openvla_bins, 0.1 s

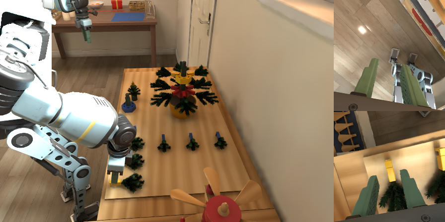R -174 216 750, -21 78 59, -6 -61 79, 34. L -463 -417 1295, -1 80 60, 64 47 -61, 34. Base. Camera 700, 0 -79 -61

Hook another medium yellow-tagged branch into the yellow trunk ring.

127 135 134 128 129 129 78 128 128 128 128 128 128 78 128 128 128
